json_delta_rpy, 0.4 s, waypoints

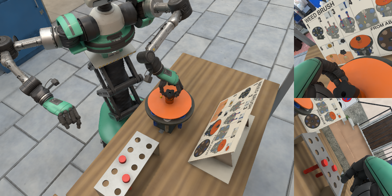R 475 -398 251, 48 -7 -87, 68 66 32, 27, tips 15 18 124, 15 76 125, 7 44 74, -10 40 66, -21 39 60. L 542 45 222, 0 -1 -100, -63 -78 1, 43, tips 15 -18 124, 24 -76 125, 6 -76 125, -10 -40 63, -21 -39 57. Base. Camera 1066 -374 966, -57 32 -76, 54 84 -5

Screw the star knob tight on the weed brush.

{"right": {"position": {"x": 0.3, "y": 0.2, "z": 0.7}, "rotation": {"roll": -0.1, "pitch": 0.0, "yaw": 0.0}, "thumb": {"thumb_x": -0.1, "thumb_y": -0.2, "thumb_z": 0.0}, "index": {"index_x": 0.0, "index_y": 0.5, "index_z": 0.0}, "middle": {"middle_x": 0.0, "middle_y": -0.2, "middle_z": -0.5}, "ring": {"ring_x": -0.1, "ring_y": 0.0, "ring_z": -0.1}, "little": {"little_x": 0.2, "little_y": -0.1, "little_z": 0.1}}, "left": {"position": {"x": 0.5, "y": -0.2, "z": 1.6}, "rotation": {"roll": -0.4, "pitch": -0.5, "yaw": -51.6}, "grip": 0.29, "thumb": {"thumb_x": 1.1, "thumb_y": -17.9, "thumb_z": -4.1}, "index": {"index_x": -1.1, "index_y": 10.7, "index_z": -2.1}, "middle": {"middle_x": 0.1, "middle_y": 9.8, "middle_z": -3.0}, "ring": {"ring_x": 0.1, "ring_y": 0.0, "ring_z": -4.9}, "little": {"little_x": 0.5, "little_y": -0.3, "little_z": -3.4}}}
